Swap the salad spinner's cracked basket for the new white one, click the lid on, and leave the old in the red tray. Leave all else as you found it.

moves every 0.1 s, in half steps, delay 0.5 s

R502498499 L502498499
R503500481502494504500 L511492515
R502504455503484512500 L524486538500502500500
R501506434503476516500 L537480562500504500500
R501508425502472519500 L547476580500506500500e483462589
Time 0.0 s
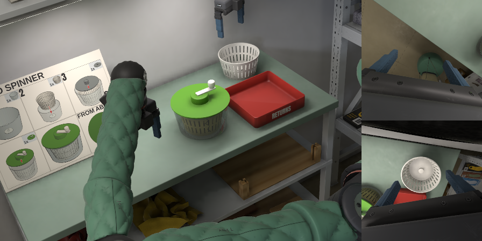C536 R518731697500600500564500577110e643694689 L448729540500600500564500577110e449694415

R501510420503470521500 L550474587500506500500e485456599
R502510418503468521500 L552474591501506502500e489458602
R501508419505470520500 L552476586500506500500e491464603
R499510415505470520500 L551476589500506500500e495466605
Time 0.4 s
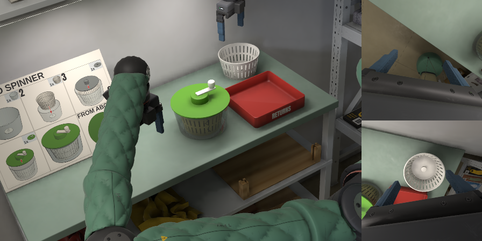C536 R518733689493600501556503583110e647695690 L452727547500600500565500576110e447691422

R499508415503470521500 L551478589502506499500e497470606
R500508417503470521500 L551482589502506499500e501476605
R501508414503470521500 L551488589502506499500e504480606
R501508414503470521500 L551496589501506502500e506484605
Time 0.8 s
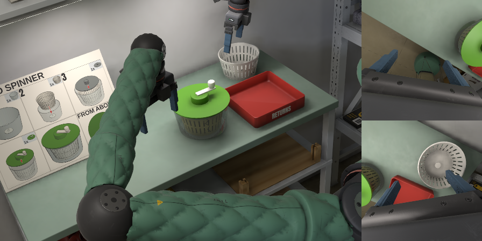C536 R517735672479598501535506593110e653699690 L462722566500600499568501573110e445682441

R501506414503468521500 L551504589501506502500e506490607
R501508414505468520500 L551512589502506499500e508498606
R498508413505470520500 L549518585502506499500e511502602
R498508413504470518500 L544524579e513506597
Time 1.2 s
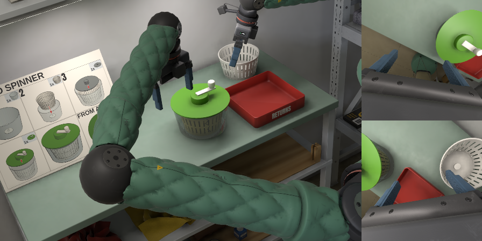C536 R517738655464593498513507599110e657702691 L473719585500600499571500570110e446675462

R501506419502472519500 L540524570503504501500e513510586
R500504432503476516500 L530522552502504499500e510512570
R502500455502484510500 L519512529e504512544
R500498476 L509504509
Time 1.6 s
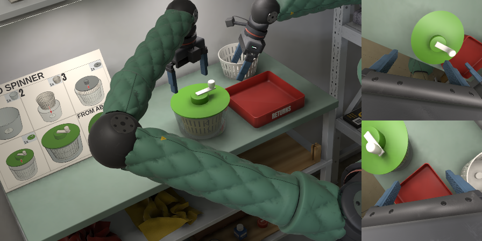C536 R517740638452587492490504599110e658705691 L483721605500600499574500567110e448672483

hold
hold
hold
hold
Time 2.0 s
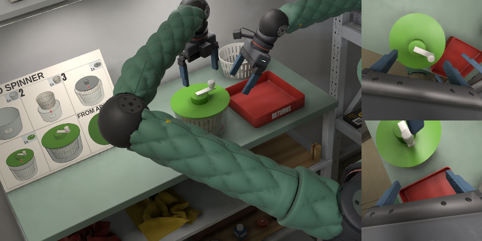C536 R517741624445582485472500596110e657707692 L490726617500600500576500565110e451672496

L501496497
R501494497 L500494496
R500494496
hold
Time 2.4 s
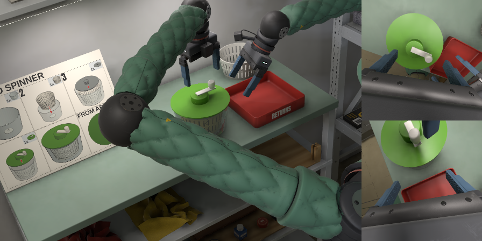C536 R517742623445582484472500596110e657707692 L490726617500600500576500565110e451673497

hold
R498500496 L500498496500504500500
R492514493 L500504489501514502500
R483530486 L500512485501524502500
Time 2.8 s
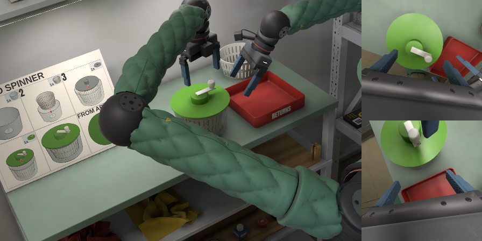C536 R517741623445582484472500596110e657707692 L490726617500600500576500565110e451673496

R474540481e462510504 L500518485500528500500
R469542481 L499526487500526500500
R470534483 L500546491500518500500
R475522487 L502562495e488534512
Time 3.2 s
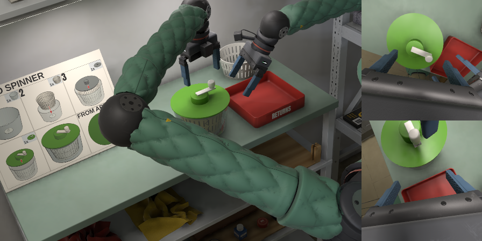C536 R517743623445582484472500596110e656707692 L490726616500600500579500562110e450673496

R483508492 L501560497e491530513
L503544497e492526512
L501522497
hold
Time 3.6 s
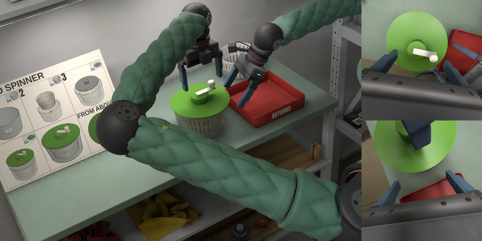C536 R511751619445582484472500596110e648709693 L490733614500600500588500547110e448679495

hold
R501498497
L500498496500500500460
L500498496500500500460
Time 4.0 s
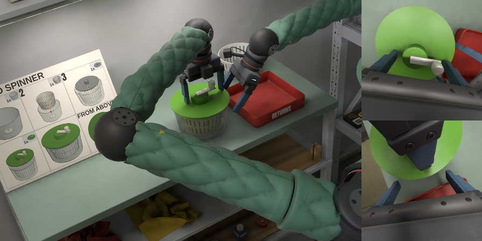C536 R508753619445582484472500596110e646709693 L490743614500600500589500546110e446682496

L501498497500500500460
L501496497500500500460
L501498497500500500490
L501498497500500500490
L501498497500500500490
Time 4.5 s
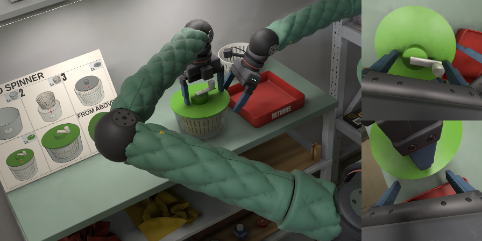C536 R508753619445582484472500596110e646709693 L490743614500600500589500546099e446682495

hold
R498498496 L504498498
R491498495 L504498500
R486498493498500501500 L506498499
R483498492
R485498491500500500500
R486496493
R488496492
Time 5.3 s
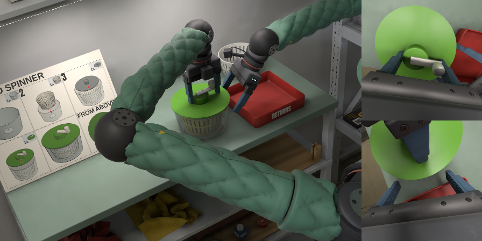C536 R508753619445582484472500596110e645709693 L491743614500600500589501546084e446682496

R490496493 L504494498
L504488500
L506482499
L506478499
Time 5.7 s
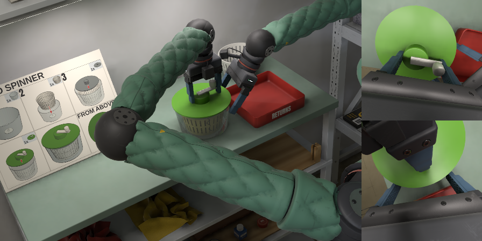C536 R505753618445582484472501596110e642709693 L491743614499600499588501547084e447682496

L506476499
L503482497
L501488497
hold
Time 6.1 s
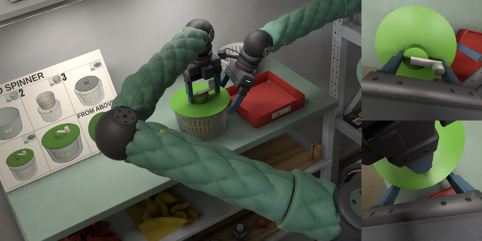C536 R504753618445582484473501596110e641709692 L490743614498600499588502547084e447681496

hold
hold
hold
hold
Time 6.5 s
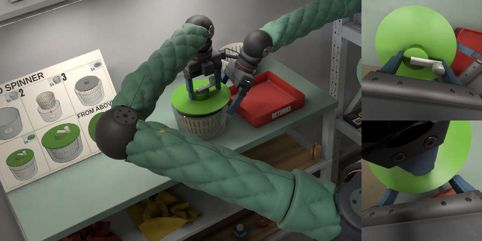C536 R504753617445582484472500596110e641709692 L491739614500600500589500546084e447681496

R500496496
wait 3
R523482503501506493500 L489474485
R546466510502512484500 L473458470e496492471
R566448516501516478500 L451462450e489498446
R569440517502520475500 L433484434e480516432
R552438514501520473500 L421496428e477528425
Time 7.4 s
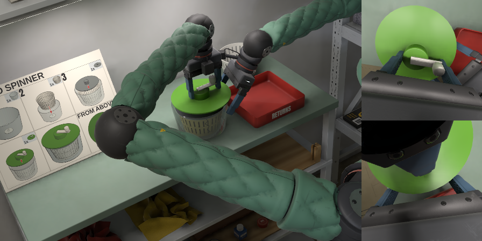C536 R504753617445582483472500596110e641709692 L491739614500600500589500546084e447681496

R522444505500520471500 L421500428e482526425
R475466494500522471500 L419500427e485524423
R434488479502522471500 L421498428e487526427
R415498472502522471500 L421504426e489528428
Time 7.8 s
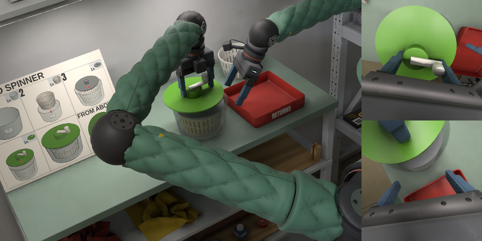C536 R516744621455589490483503599110e647702691 L482733605500600500589500546084e445680484

R414500471501520473500e358462463 L427516430e490532434
R414502471501520473500e362468457 L442542445e490540448
R420498473502520475500e369474454 L464570464e488546468
R433500478502518479500 L483592481e486550493
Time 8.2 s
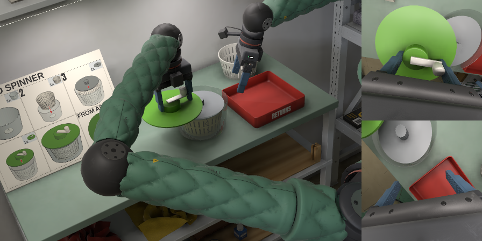C536 R512737620473596496499504600110e634691688 L465734590500600500589500546084e442684466

R449498484502514484500 L498592495e486546504
R474500492 L505576502e488540512
L505554502e492528510
L504526500
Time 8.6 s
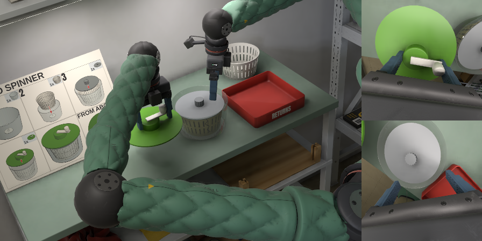C536 R494738614493600499515502599110e607683679 L452743579500600500589500546084e440692453

hold
R502496499
hold
hold
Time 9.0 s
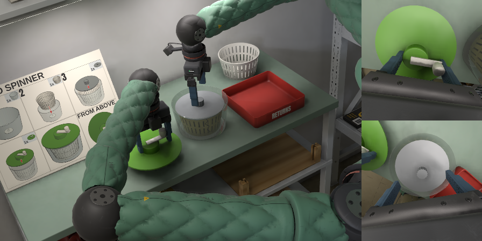C536 R486738612500600500521500598110e597681675 L451761578500600500589500546084e438699453

hold
R503496503 L505496502
R506498504 L506496504
R506498504
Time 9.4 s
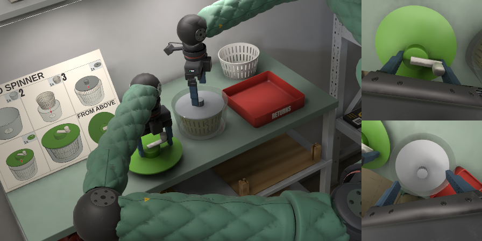C536 R486738612500600500521500598110e596681674 L451762578500600500589500546084e438699452

hold
hold
R502500499500502500460
R500518500500502500460
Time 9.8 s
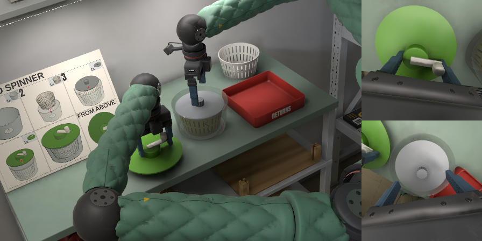C536 R487738612500600500521500598110e597681675 L451762578500600500589500546084e438699453

R498536501500500500460
R498542501500500500461
R500536500
R504520498
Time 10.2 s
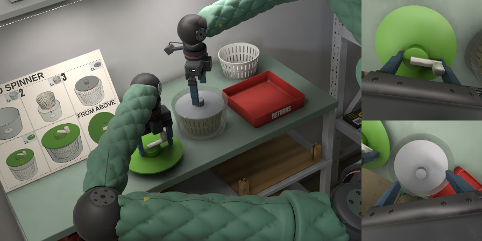C536 R487738612500600500522500598110e597682675 L451762578500600500589500546084e438699453

R504504500
hold
hold
hold
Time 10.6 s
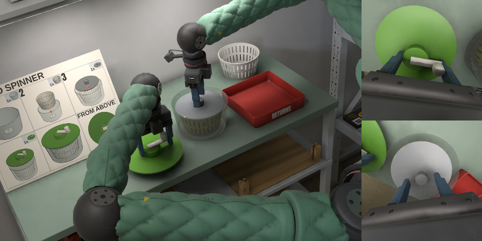C536 R486746613500600500522500598058e595686676 L451762578500600500589500546084e438699453

hold
R502498499500500500460
R504498498500500500460
R504498500500500500460
R503496501500500500460
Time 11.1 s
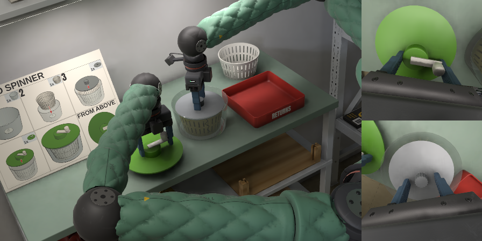C536 R486747613500600500522500598058e595686676 L451762578500600500589500546084e438699453

R503496501500500500473
hold
R503480501e494496496
R501452506e497484493
R497436528e505484496
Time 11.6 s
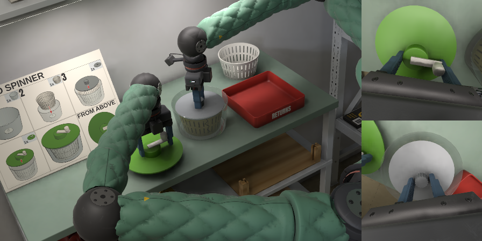C536 R486747613500600500522500598027e595686676 L451762578500600500589500546084e438699453

R491446563e511498504
R485468592e511512510
R481486605e508520512
R481494609e505524511
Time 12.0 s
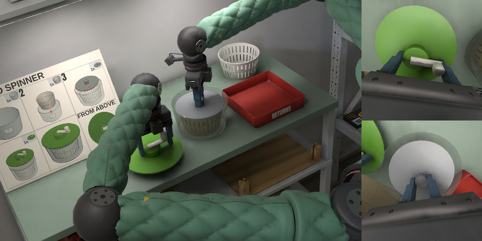C536 R486745613500600500522500598026e596684675 L451762578500600500589500546084e438699453

R482498607e500524509
R482506602e495528509
R482520602e491532509
R487546578e489540509
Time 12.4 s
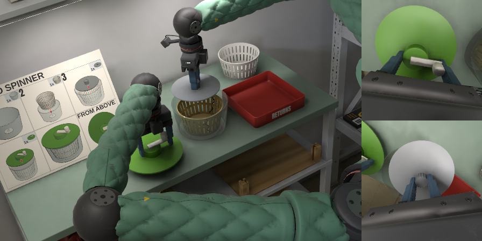C536 R483736627501600499522500598026e600684677 L451762578500600500589500546084e438699453

R493578547e487548510
R498600521e485556511
R502604505e485558511
R504588498e486550508
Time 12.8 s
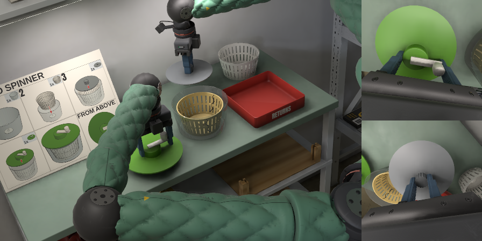C536 R478737650501600499522501598026e602688679 L451762578500600500589500546084e438699453

R504566498e485540505
R502536499
R502516499
R502500499
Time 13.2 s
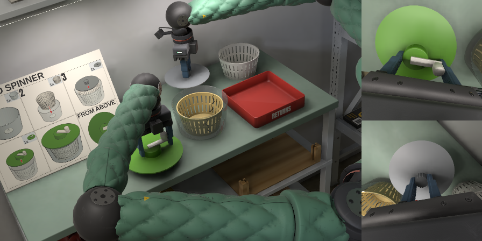C536 R477755659501600500522500598026e601697682 L451762578500600500589500546084e438699453

hold
hold
R503498501
hold
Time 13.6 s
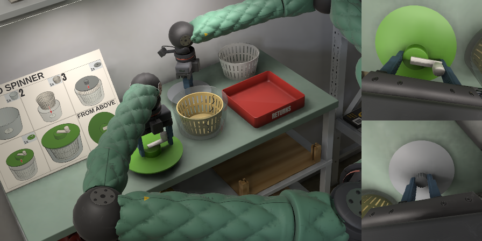C536 R477767659501600500522500598026e601701683 L451762578500600500589500546084e438699453

hold
R502498499
R502498499500500500524
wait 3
R504484498
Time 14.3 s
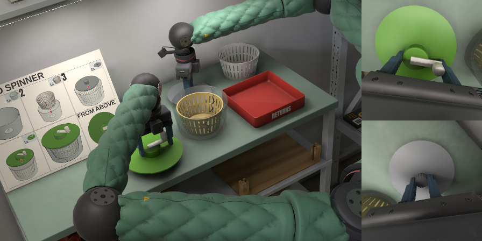C536 R477767659500600500522500598026e601702683 L451762578500600500589500546084e438699453

R504460498
R502430499
R502408499
R505402487e492464486
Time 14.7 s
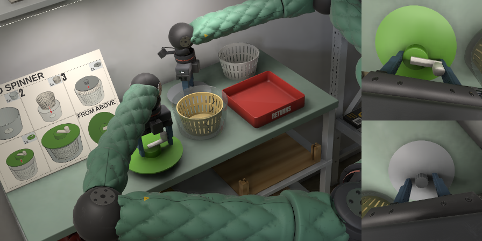C536 R477767659501600500522500598050e601702683 L451762578500600500589500546084e438699453

R510408465e491460484
R514426439e489468485
R519458415500498500500e483482488
R522484402e482488489
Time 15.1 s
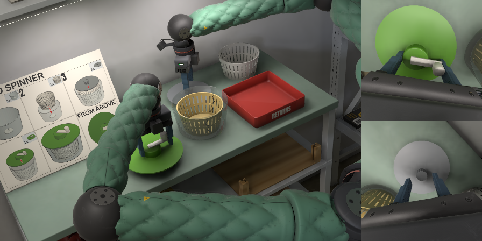C536 R477755659500600500522500598050e601697682 L451762578500600500589500546084e438699453

R523498395
R523500395
R524498397
R523498404e472492486
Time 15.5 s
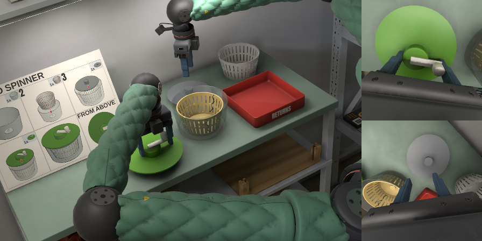C536 R479740647500600500522500598050e602688679 L451762578500600500589500546084e438699453

R519498421e474492486
R515498441
R509500472
hold
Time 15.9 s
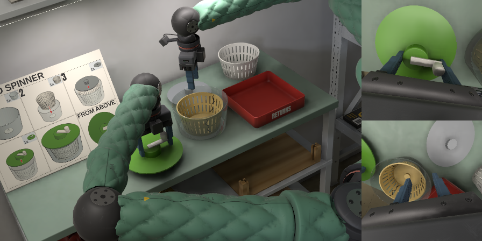C536 R483740625500600500521500598050e599685677 L451762578500600500589500546084e438699453

R503498501
hold
hold
hold
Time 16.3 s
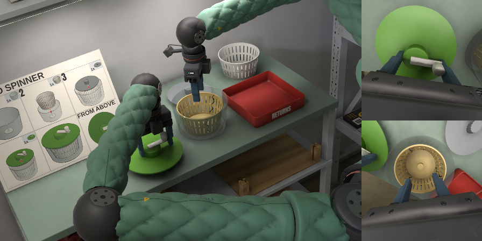C536 R486740612500600500521500598050e596683675 L451762578500600500589500546084e438699453

R502496499
hold
hold
R504530498
R504564498
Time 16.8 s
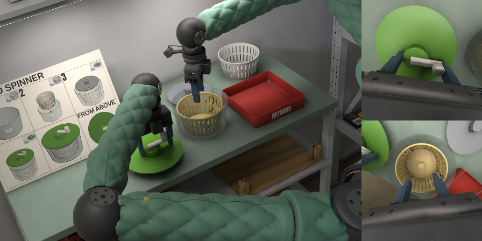C536 R486740612500600500521500598050e596683675 L451762578500600500589500546084e438699453

R503594501e481550511
R501598502e483548510
R504588498
R504564498
R502530499
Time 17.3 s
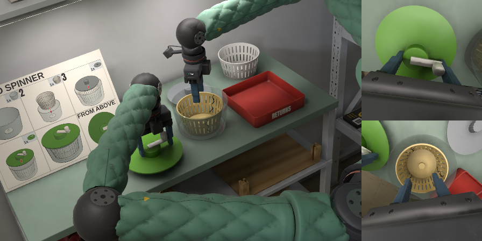C536 R486745612500600500521500598050e595686676 L451762578500600500589500546084e438699453

R504508500
hold
hold
R502498499501502502460
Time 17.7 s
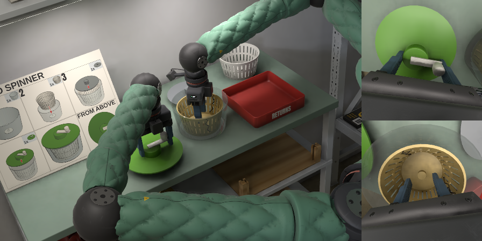C536 R486764612501600500521500598050e593694678 L451762578500600500589500546084e438699453

R502498499501502502460
R502496499500500500460
hold
R503496501500500500471
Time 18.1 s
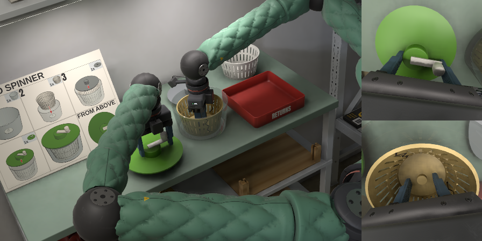C536 R486767612500600500521500598050e593695678 L451762578500600500589500546084e438699453

hold
R503492501
R502468499
R502440499e499480494
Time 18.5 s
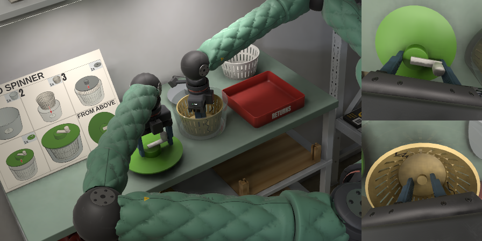C536 R486767612500600500522500598023e593695678 L451762578500600500589500546084e438699453

R504412498e502466490
R504396500e507462490
R513396505e512464492
R525402511e525466497
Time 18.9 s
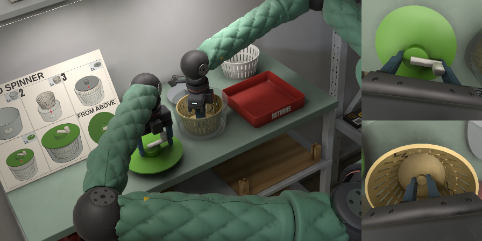C536 R486765612500600500522500598023e593694678 L451762578500600500589500546084e438699453

R555434524e550484513
R582466536e574504528
R597486544e588514535
R600494543e592518533
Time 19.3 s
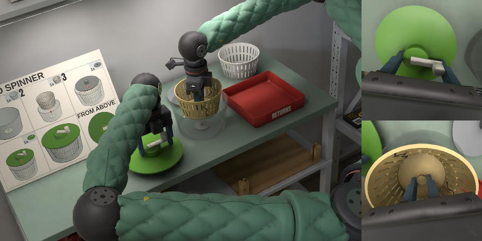C536 R487745612500600500522500598023e596685676 L451762578500600500589500546084e438699453

R598498542e590520530
R598498542e593524526
R598496542e596526523
R598502542e597530520
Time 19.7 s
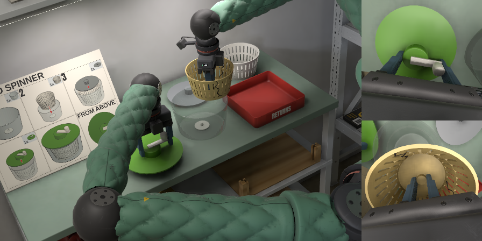C536 R501736619499600500522500598023e612682681 L451762578500600500589500546084e438699453

R590522539e589536517
R577546534e573544515
R548574520e541548514
R521592508e510546513
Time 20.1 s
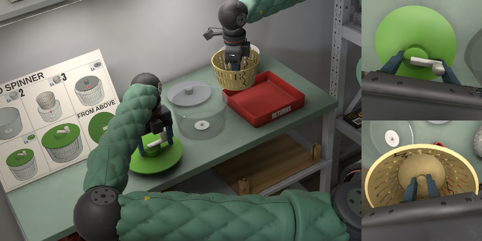C536 R522736628499600500522500598023e634686686 L451762578500600500589500546084e438699453

R504596500500500500500e492546512
R501592497e488546512
R501572497e486534508
R501546497e489520505
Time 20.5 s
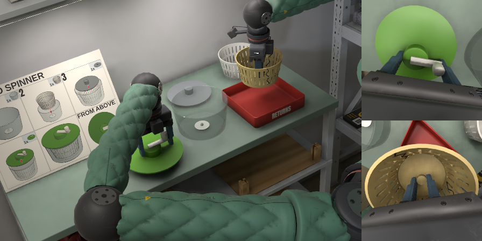C536 R537746635500600500522500598023e651694689 L452762578500600500589500546084e438699453

R502520499e490512502
R501506497
hold
hold
